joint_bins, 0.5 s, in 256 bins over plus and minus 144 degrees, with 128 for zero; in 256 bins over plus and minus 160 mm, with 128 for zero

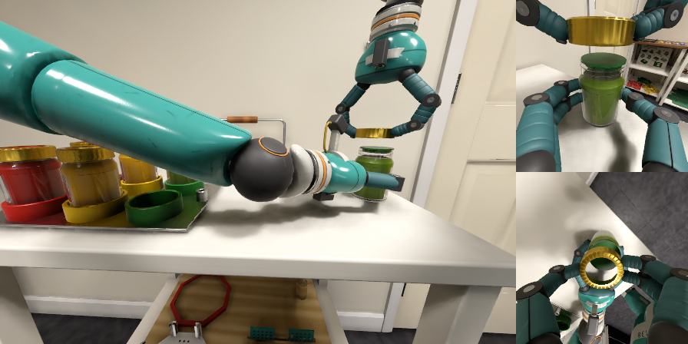R joints 110 103 -69 125 108 -90 -153, 408 -321 914, 1 1 -100, -92 -39 -1, 50, tips 0 -35 135, 12 31 131, -12 32 131. L joints 111 18 -98 96 146 29 29, 404 -321 845, 19 -97 -15, -98 -19 -1, 51, tips 0 33 144, 12 -35 146, -12 -35 146. Torso joints 356. Base. Camera 180 -29 927, 92 -31 -25, -32 -95 0

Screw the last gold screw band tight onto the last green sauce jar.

127 129 128 130 128 129 125 70 128 129 127 128 129 129 128 128 129 128 128 128 128 128 128 128 72 128 129 129 128 129 127 128 128 128 128 128 128 128
